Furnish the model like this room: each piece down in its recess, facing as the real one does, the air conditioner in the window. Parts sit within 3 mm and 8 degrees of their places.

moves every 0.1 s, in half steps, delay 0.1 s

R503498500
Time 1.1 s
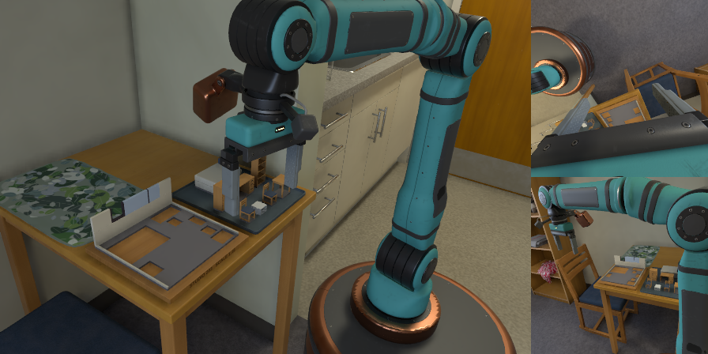C529 R502583387500600500428500430110

R504498502503494503500
R506500503505484506500
R508502506511466512500
R510504507513446518500
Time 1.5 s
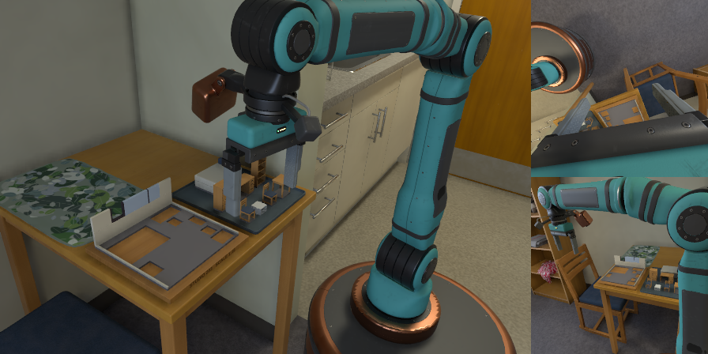C529 R503583387497600502434500425110

R511506509515432525500
R514508509513422529500
R514506509511418533500
R514506506508416536500
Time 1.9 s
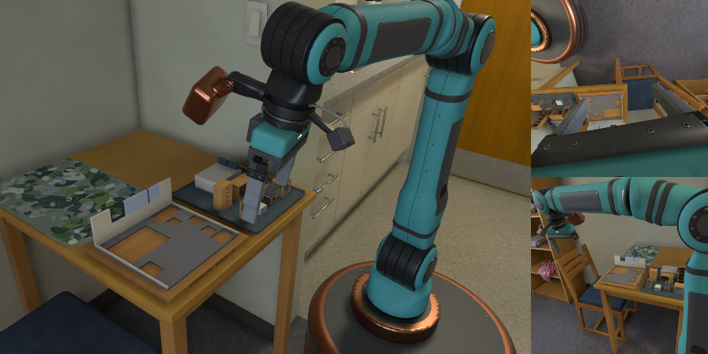C529 R504584388483598506465500406110

R513506505506416536500
R513508502500414535500
R514506501494414535500
R517506498489414535500
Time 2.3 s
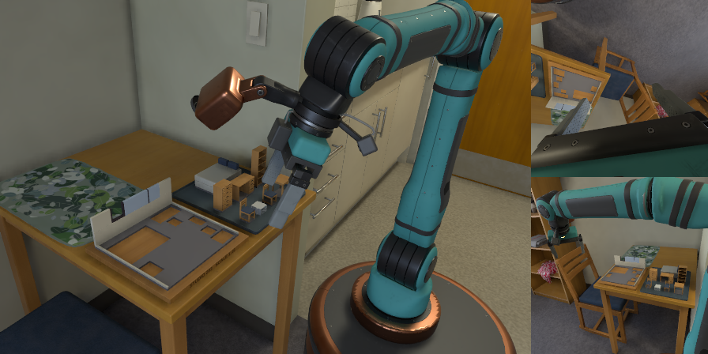C529 R506586389461592492521501402110

R520504498485416533500
R521504497482416530500
R523504495478418526500
R523504495476422522500
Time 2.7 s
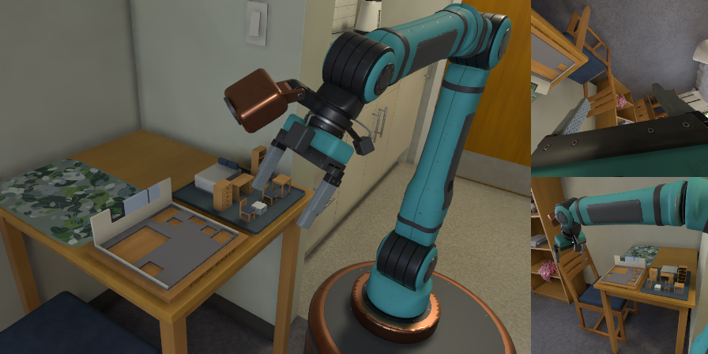C529 R509587388456583467560501420110

R523504495474428519500
R524502497474432516500
R524502497474434513500
R523498498475440512500
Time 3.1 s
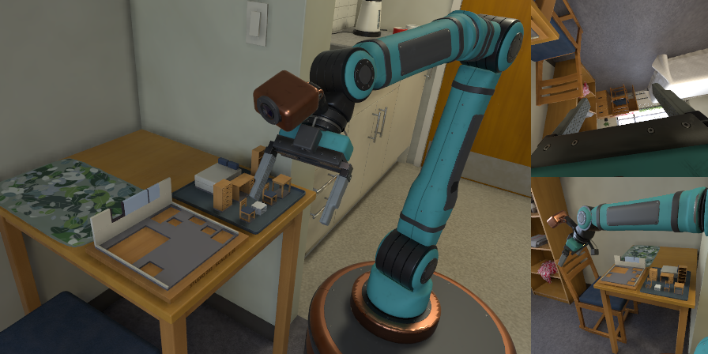C529 R513588388467572439588500453110

R520500498477448508500
R516498496483460505500
R511500498489472502500
R509500498
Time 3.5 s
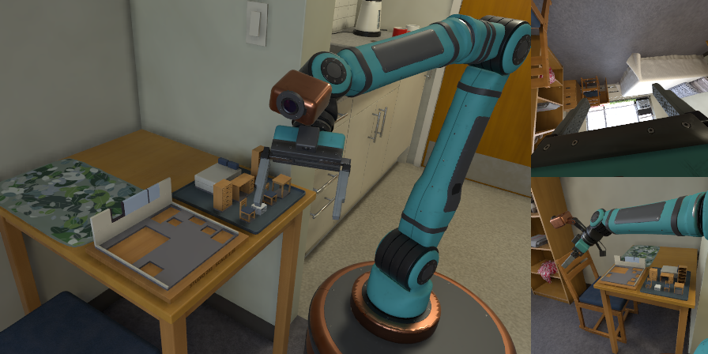C529 R516588387485562423598500482110

hold
hold
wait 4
R504496499
hold
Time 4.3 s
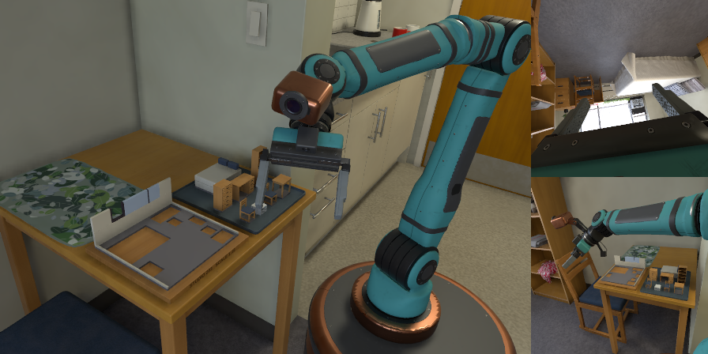C529 R516589387487562422599500484110

hold
hold
hold
R498506515504508499460
R492516535509520498460
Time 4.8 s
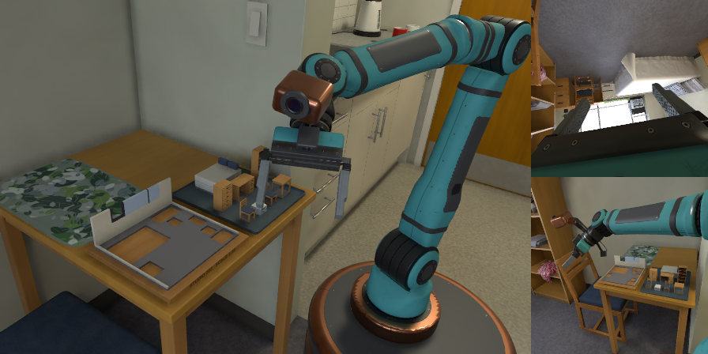C529 R516589388487562423599500483104

R482532566516538496460
R475546591521552494460
R470558612527564488476
R467562626530570486500
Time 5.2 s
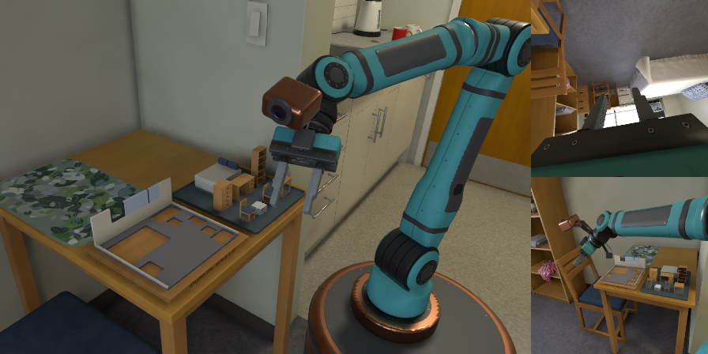C529 R512595401471570435591499459040

R465564630529574481500
R468564633528574480500
R471564633525574477500
R471566633524574475500
